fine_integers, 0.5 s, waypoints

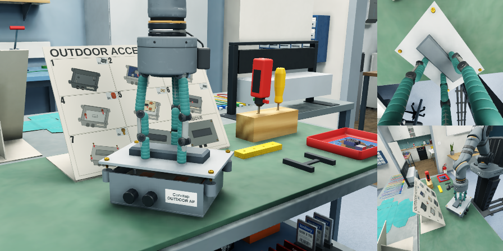R 483 320 106, 0 1 -100, 56 -83 -1, 62. Camera -75 696 314, 77 -59 -24, -60 -80 1
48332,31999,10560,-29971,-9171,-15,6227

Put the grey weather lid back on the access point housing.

48288,31952,9724,-29969,-9178,-41,5003
